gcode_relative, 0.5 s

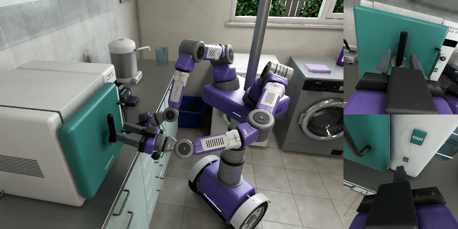R 656 -127 94, 80 -47 -38, -37 -88 32, 0. L 747 76 254, 68 -69 22, -71 -70 0, 52. Camera 954 702 737, -46 -70 -54, -83 56 -1

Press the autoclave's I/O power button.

T1 G91 G1 X19.8 Y-19.9 Z1.0
T2 G91 G1 X25.7 Y-26.5 Z9.1
